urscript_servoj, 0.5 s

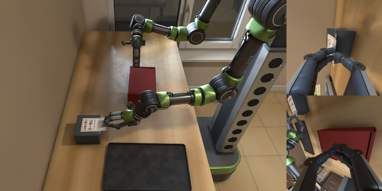R joints 1 10 96 75 -92 106, 533 -42 152, 3 58 -82, -5 -82 -58, 0, tips 0 -4 144, 12 4 146, -12 4 146. L joints 12 5 91 6 -66 -13, 675 305 84, 94 0 -34, -34 0 -94, 0, tips 0 7 145, 12 -7 146, -12 -7 147. Torso joints 659. Base. Camera 568 948 928, -6 -69 -72, -100 5 3
servoj([0.0177, 0.1677, 1.6807, 1.3113, -1.6013, 1.8529]) # right
rq_move(255) # right
set_thumb([0.000, -0.004, 0.144]) # right
set_index([0.012, 0.004, 0.146]) # right
set_middle([-0.012, 0.004, 0.146]) # right
servoj([0.2020, 0.0874, 1.5819, 0.1070, -1.1477, -0.2214]) # left
rq_move(255) # left
set_thumb([0.000, 0.007, 0.145]) # left
set_index([0.012, -0.007, 0.146]) # left
set_middle([-0.012, -0.007, 0.147]) # left
set_torso([0.659])
set_base([0.000, 0.000, 0.0000])

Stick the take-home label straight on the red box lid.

servoj([0.0179, 0.1666, 1.6828, 1.3114, -1.6015, 1.8534]) # right
set_middle([-0.012, 0.003, 0.146]) # right
servoj([0.2098, -0.0777, 1.8629, 0.1363, -1.1267, -0.2286]) # left
set_thumb([0.000, 0.001, 0.142]) # left
set_index([0.012, -0.003, 0.144]) # left
set_middle([-0.012, 0.000, 0.144]) # left
set_base([0.000, 0.000, -0.0002])
